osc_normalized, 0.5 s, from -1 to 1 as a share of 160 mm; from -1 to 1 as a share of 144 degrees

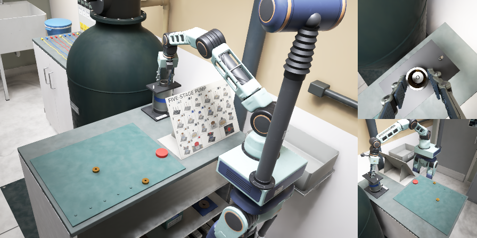R 741 -77 198, 27 -13 -95, -43 -90 0, 49. Base. Camera -464 911 974, 61 -57 -55, -64 -76 8

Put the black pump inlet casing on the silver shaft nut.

[0.007, -0.002, -0.012, 0.000, 0.000, 0.000, 0.10, 0.000, 0.000, 0.000]
